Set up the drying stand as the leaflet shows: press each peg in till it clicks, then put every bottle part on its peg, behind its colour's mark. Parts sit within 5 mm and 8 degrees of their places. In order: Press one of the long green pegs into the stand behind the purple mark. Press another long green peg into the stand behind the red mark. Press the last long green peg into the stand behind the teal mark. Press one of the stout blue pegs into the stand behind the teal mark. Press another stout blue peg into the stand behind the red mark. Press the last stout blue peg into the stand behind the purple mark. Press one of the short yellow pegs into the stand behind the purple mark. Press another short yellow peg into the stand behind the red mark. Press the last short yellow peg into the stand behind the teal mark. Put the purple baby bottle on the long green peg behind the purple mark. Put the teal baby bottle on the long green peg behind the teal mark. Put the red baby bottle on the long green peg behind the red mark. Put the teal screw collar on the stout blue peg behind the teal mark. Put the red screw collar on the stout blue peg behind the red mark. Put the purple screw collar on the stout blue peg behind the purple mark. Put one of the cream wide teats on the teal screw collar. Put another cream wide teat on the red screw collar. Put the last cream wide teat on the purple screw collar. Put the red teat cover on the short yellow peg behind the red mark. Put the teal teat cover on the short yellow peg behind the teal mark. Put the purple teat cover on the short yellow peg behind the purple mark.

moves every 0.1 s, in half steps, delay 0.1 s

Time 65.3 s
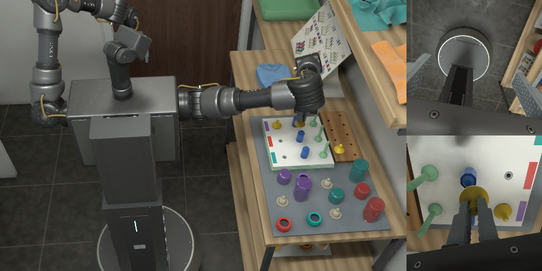C550 R604831546501600500406501467010e586738493 L436796593500600500600500509110e385699557

R421562477
R450572487
R475562494
hold
R497506500
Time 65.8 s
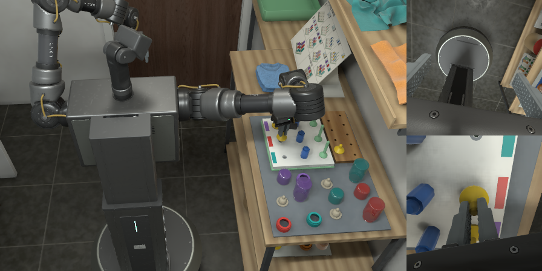C550 R590846541500600500406500467010e588744488 L436796593500600500600500509110e385699557

hold
hold
R500510500
R501520501
R501524501
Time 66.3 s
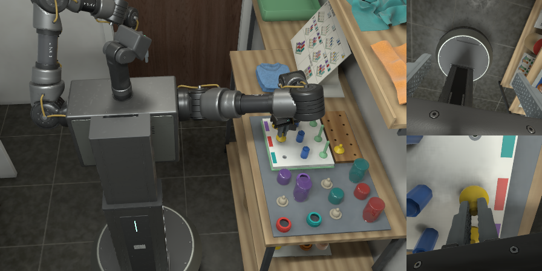C550 R590848541500600500406500467010e589746489 L436796593500600500600500509110e385699557

R501522501
R500524500
R500526500
R500524500
hold
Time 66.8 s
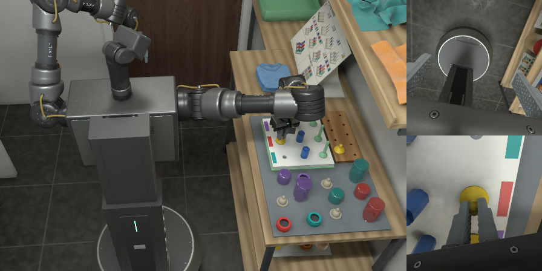C550 R590851541501600500406501467010e590748491 L435796593500600500600500509110e385699557

R500506500
R500498500
R500496500
hold
hold
hold
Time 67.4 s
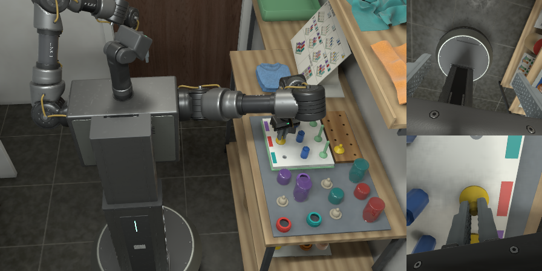C550 R590851541500600500406500467010e590747491 L436796593500600500600500509110e385699557

hold
R500496500500500500520
hold
hold
hold
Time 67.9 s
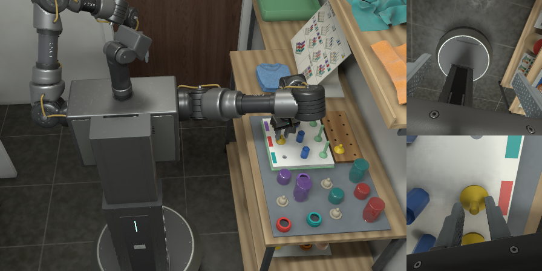C550 R590851541500600500406500467030e589747491 L436796593500600500600500509110e385699557

R500484500
R500452500e486480480
R507422499
R521408496500498500500
R549420490500496500500
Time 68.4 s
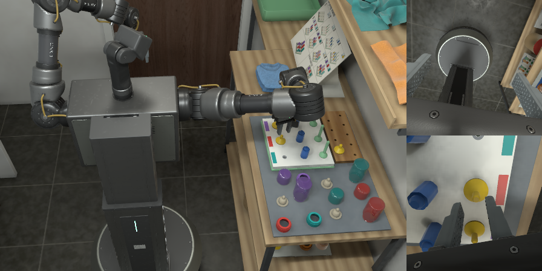C550 R592837541500600500406500466030e585741486 L436796593500600500600500509110e385699557

R582448486500494500500
R606474484500494500500
R616492483500494500500
R617500481500492500500
R617502481499492499500
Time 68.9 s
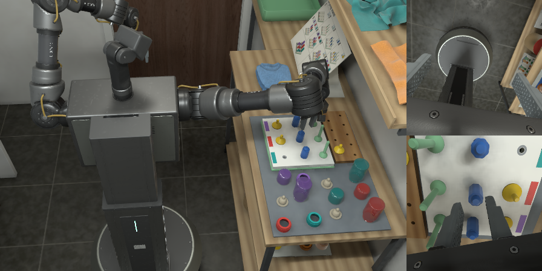C550 R617830537499600500408499461030e585738489 L436796593500600500600500509110e385699557

R617504481499492499500
R617508481500492497500
R610522483500494497500
R598544484499494499500
R571564489
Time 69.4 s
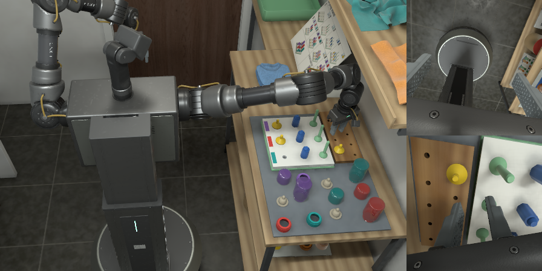C550 R645835533499600500410499456030e592745505 L436796593500600500600500509110e385699557

R538578493
R513566499
R500534500
R500508500
hold
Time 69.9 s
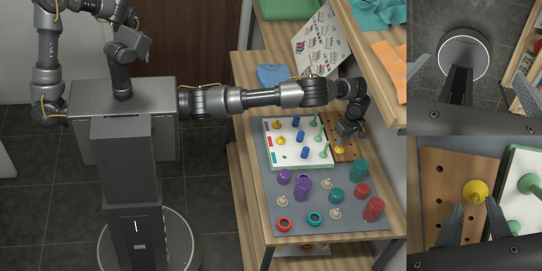C550 R651847532500600500411499455030e596753509 L436796593500600500600500509110e385699557

hold
R496518499
R494532497
R496536499
R500528500
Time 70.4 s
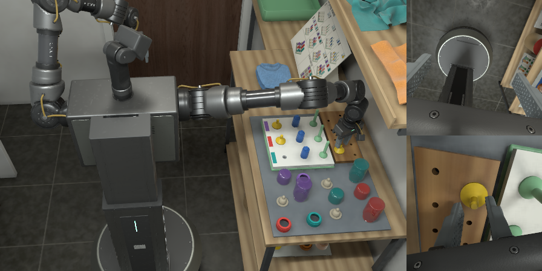C550 R650851532500600500411499455030e596755508 L436796593500600500600500509110e385699557

R500518500
hold
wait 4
R499498499
hold
hold
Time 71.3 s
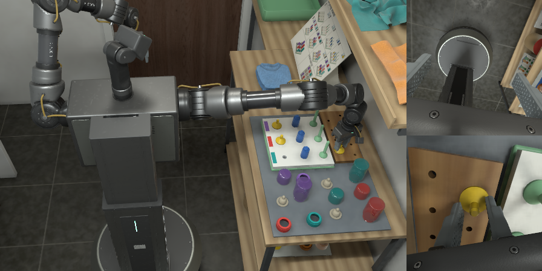C550 R650854532500600500411500455030e597757508 L436796593500600500600500509110e385699557

hold
R500500500500500500470
hold
hold
hold
hold
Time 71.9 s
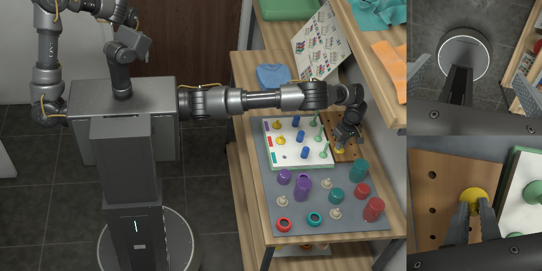C550 R650854532500600500411500455011e597757508 L436796593500600500600500509110e385699557

hold
R499496501
R499472501
R499444499
R499416499
R499402499
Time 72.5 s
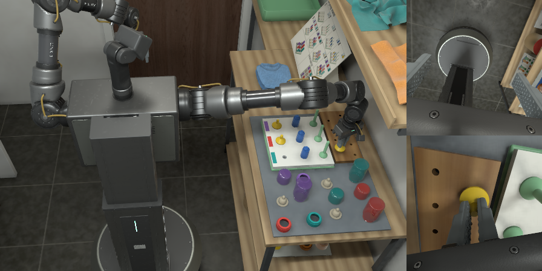C550 R650849532500600500411500455010e596754508 L436796593500600500600500509110e385699557

R496394499
R487398499
R463420494
R436446487
R412478480
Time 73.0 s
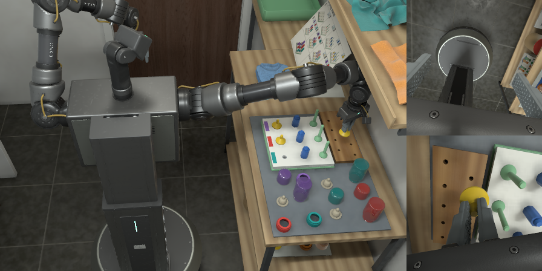C550 R645823531500600499411500455010e588736502 L436796593500600500600500509110e385699557

R400500479
R392516477501498501500
R391520479
R391522479
R394524479
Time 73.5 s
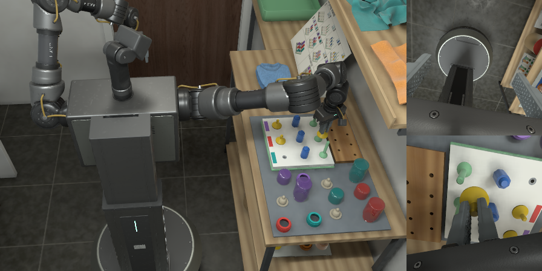C550 R622824526501600500411501454010e580733484 L436796593500600500600500509110e385699557

R394528479
R398534480
R412552483
R431570487
R459578493
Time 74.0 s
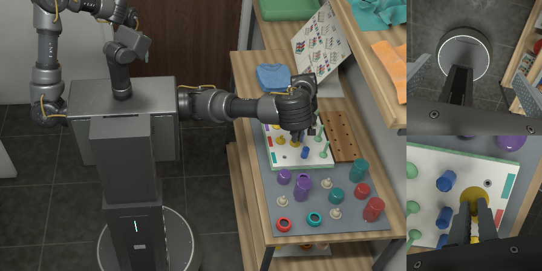C550 R595834520500600500411500454010e574738469 L436796593500600500600500509110e385699557

R484572499
R497544500
R500516500
R499500499
hold
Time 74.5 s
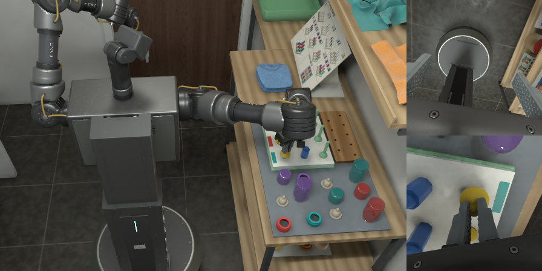C550 R591846520500600500411500454010e577744469 L436796593500600500600500509110e385699557

hold
R503510500
R503518500
R501522501
R500522500e510522501
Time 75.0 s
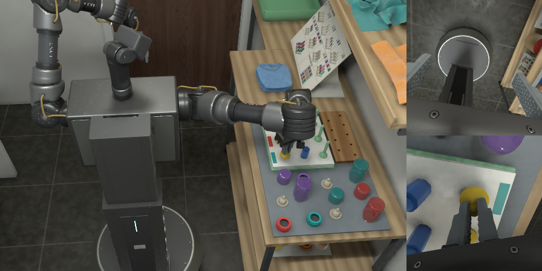C550 R592848520500600500411500454010e579746470 L436796593500600500600500509110e385699557

R497524500
R499526499
R499524499
hold
R500506500
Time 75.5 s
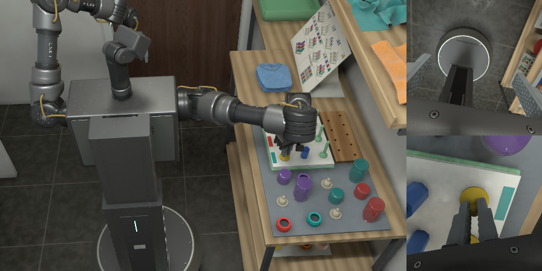C550 R592851520501600500411501454010e580749470 L436796593500600500600500509110e385699557

R499498499
R499496499
hold
hold
R497496500500500500540
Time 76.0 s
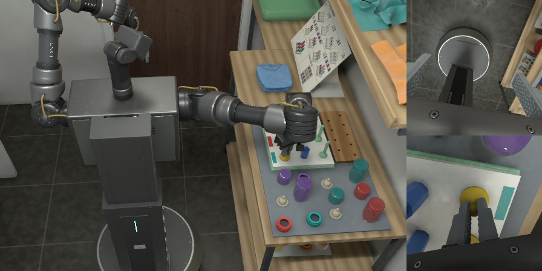C550 R592851520500600500411500454010e580748470 L436796593500600500600500509110e385699557

R497496500500500500540
R499496499500500500540
R499498499500500500540
R500500500499500501540
R501500501499500501528
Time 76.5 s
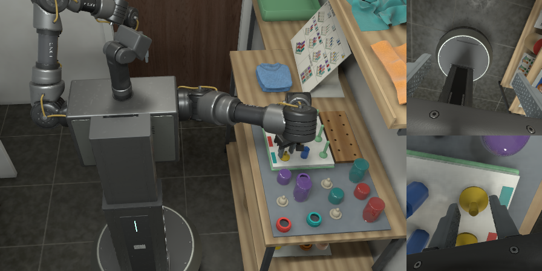C550 R591851520500600500411500454047e579748469 L436796593500600500600500509110e385699557

hold
hold
R497494500
R497466500
R500434500
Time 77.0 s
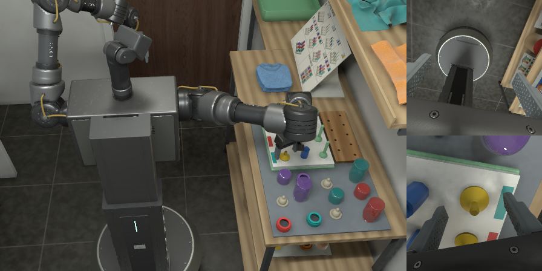C550 R591850520499600500411499454075e579746470 L436796593500600500600500509110e385699557

R500416500
R499414499
R499414499
R500420500e463458492
R501450501
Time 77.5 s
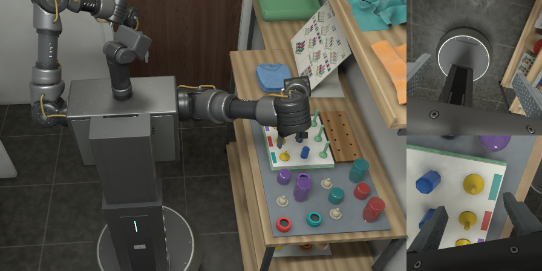C550 R591829520500600500411500454075e569732468 L436796593500600500600500509110e385699557

R500482500
R500498500
hold
hold
B500500497
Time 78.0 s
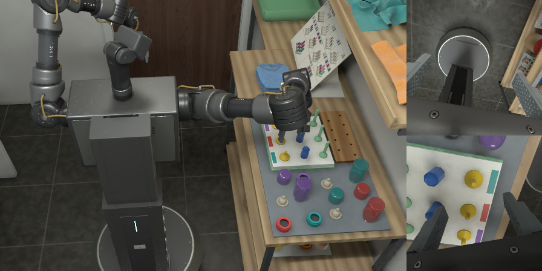C550 R592825520500600500411500454075e568731468 L436796593500600500600500509110e385699556

B502500488
B504500475
R501500499 B506500461
L503500500 B507500449
R500500497501502499500 B509500439
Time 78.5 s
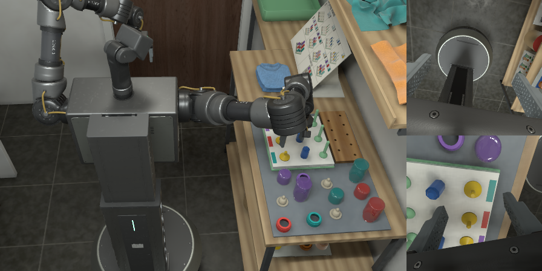C550 R592824511500600500408500460075e566731461 L442796595500600500600500502110e388699562

R500500497e500508494 L501500499 B510499432
Re501508496 B511499426
B512499424
B512499423
R500500500 B512499425
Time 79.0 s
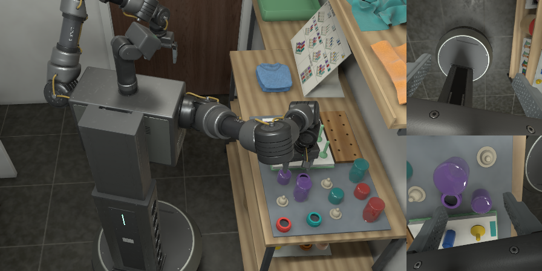C550 R591825474500600500401500488075e549732430 L470796597500600500597500474110e412699581

B511499429
B510500436
B508500445
B507500456
B505500468
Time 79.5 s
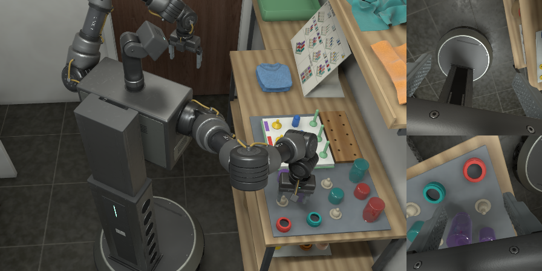C550 R583825447500600500401500510075e534732415 L492796593500600500589500454110e429699590

R500498503 B503500481
hold
R500500503e506492506 L496500501
hold
L499500501
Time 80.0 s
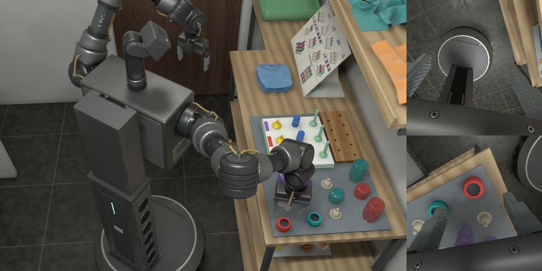C550 R579825440500600500401500517075e529732411 L498796591500600500585500448110e435699592

hold
hold
hold
hold
R513504524500496500500
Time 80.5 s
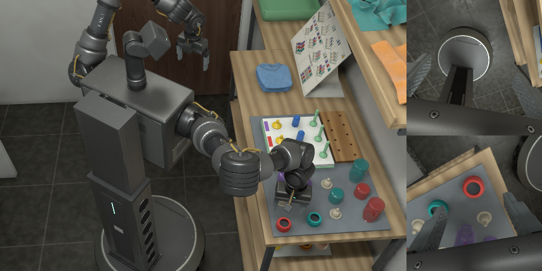C550 R580825440500600500401500516075e529731411 L497796591500600500585500448110e434699592

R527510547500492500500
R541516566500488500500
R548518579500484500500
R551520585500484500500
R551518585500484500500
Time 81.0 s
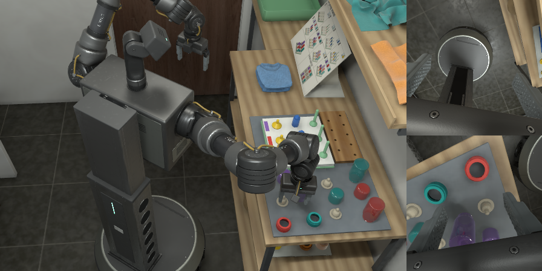C550 R587827452500600500400500509075e543733415 L497796591500600500585500448110e434699592

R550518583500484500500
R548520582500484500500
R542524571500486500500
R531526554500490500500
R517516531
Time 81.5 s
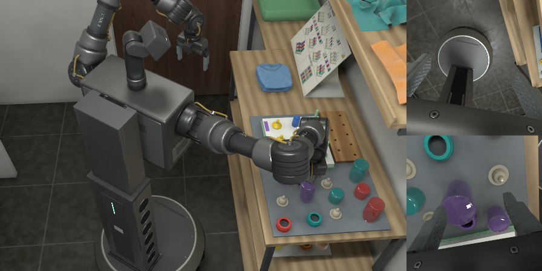C550 R599833473500600499400500495075e567739427 L497796591500600500585500448110e434699592

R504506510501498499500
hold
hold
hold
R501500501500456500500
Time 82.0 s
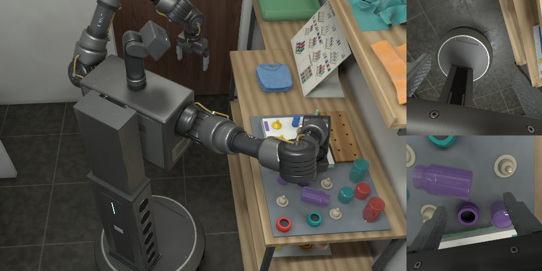C550 R601835477500600500400500492075e571741429 L497796591500600500585500448110e434699592

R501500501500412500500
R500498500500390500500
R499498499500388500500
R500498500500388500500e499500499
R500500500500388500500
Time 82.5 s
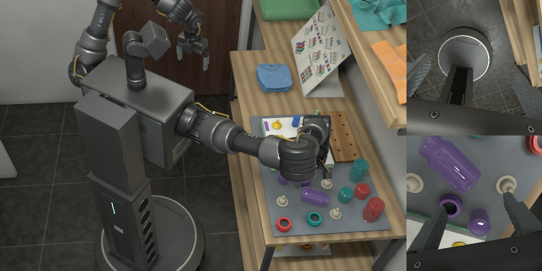C550 R601835477500600500435500424075e571740430 L497796591500600500585500448110e434699592

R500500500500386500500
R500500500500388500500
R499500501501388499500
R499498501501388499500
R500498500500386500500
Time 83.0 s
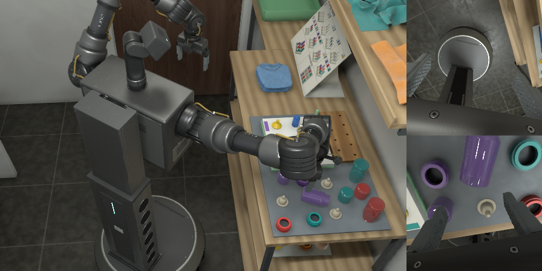C550 R601835477500600500529500404075e570739431 L497796591500600500585500448110e434699592

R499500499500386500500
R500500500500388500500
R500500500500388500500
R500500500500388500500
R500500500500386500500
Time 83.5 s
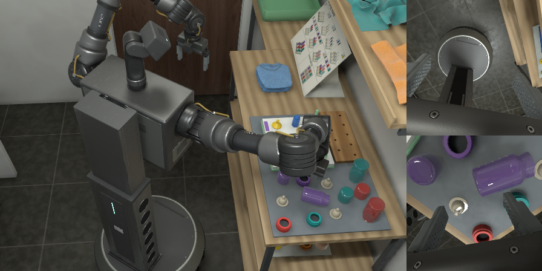C550 R601835477500600500596500473075e570737432 L497796591500600500585500448110e434699592

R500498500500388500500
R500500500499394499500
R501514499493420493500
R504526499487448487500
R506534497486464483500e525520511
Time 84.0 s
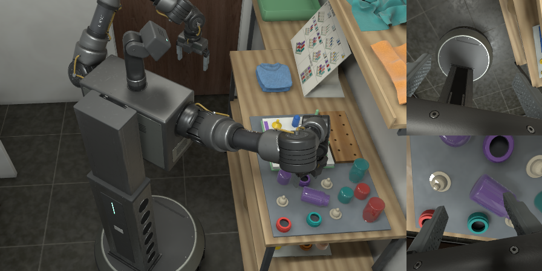C550 R602837476504600497583499555075e572736434 L497796591500600500585500448110e434699592

R508532497484468482500e527526510
R508532497484470479500e527524513
R510530496484470479500
R511530497483470480500
R513530496483468480500
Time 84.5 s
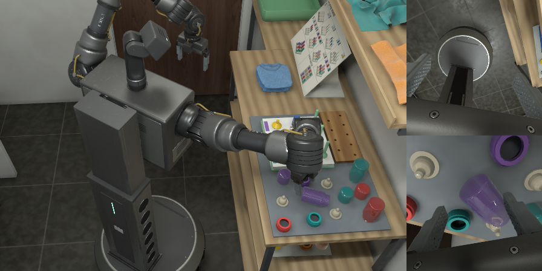C550 R604844476521597488566495575075e577741436 L497796591500600500585500448110e434699592

R516528496484468482500
R517526494484470482500
R517526494483470480500
R516524496486470480500
R511514497490480487500
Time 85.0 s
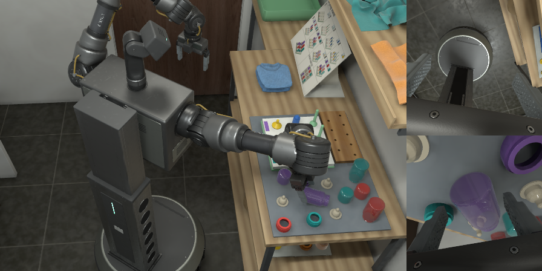C550 R608852474543589483539499592075e585751441 L497796591500600500585500448110e434699592

hold
hold
hold
hold
R507516499
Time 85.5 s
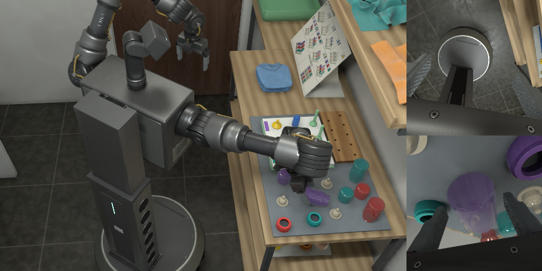C550 R609853474547587483533500594075e586753441 L497796591500600500585500448110e434699592

R516530496
R517534494
R513524496
R506514497
hold
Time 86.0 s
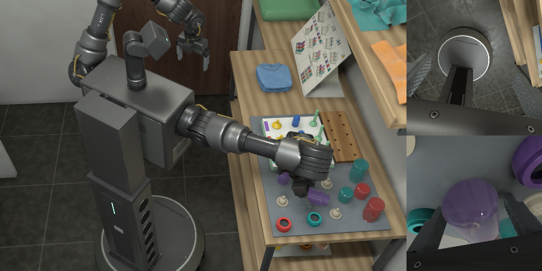C550 R613860473547587483534500594075e587757441 L497796591500600500585500448110e434699592

hold
hold
hold
R500498500500500500476
hold
hold
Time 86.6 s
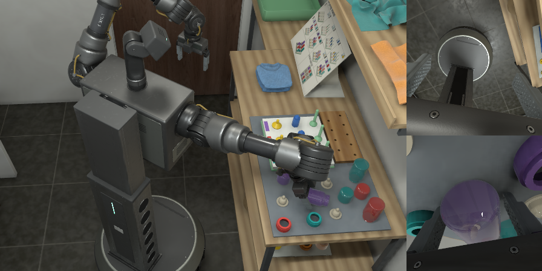C550 R613860473547587483534500594072e587757440 L497796591500600500585500448110e434699592

R499500501
hold
R500500500500500500494
R500488500
R500468500
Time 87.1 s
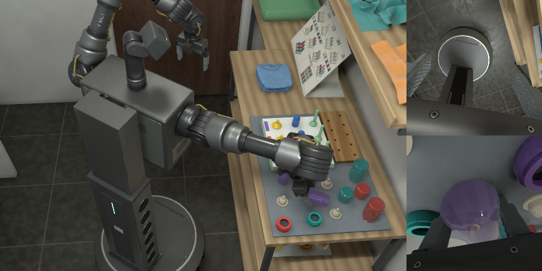C550 R613860473547587483534500594056e587756440 L497796591500600500585500448110e434699592

R499448501
R499436501
R499434501504506504500
R499436504511518508500
R499440510517528511500
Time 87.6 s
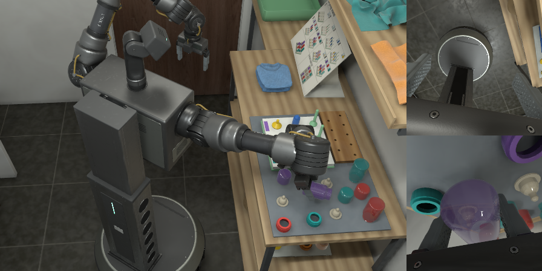C550 R613847473546587483535499594056e582746439 L497796591500600500585500448110e434699592

R499444516518532513500
R500448523520532514500
R501452530518530516500
R501456535518530516500
R503460540518530513500
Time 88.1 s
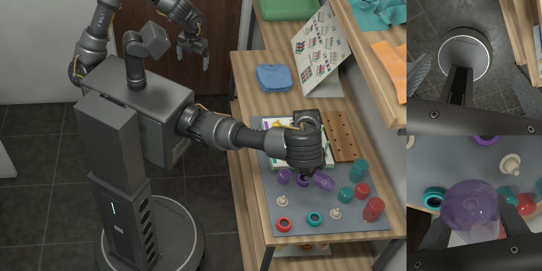C550 R612833478532594488559491580056e575736438 L497796591500600500585500448110e434699592

R504464547518532513500
R504468549520532514500
R506472554520530514500
R507474555520530514500
R507478558518530513500
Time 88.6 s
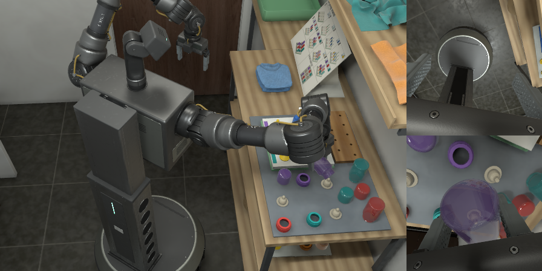C550 R614824491516599498581488557056e577734442 L497796591500600500585500448110e434699592

R509480559518530513500
R509484562520530514500
R509484562520532514500
R509488562518532513500
R509488565518530513500
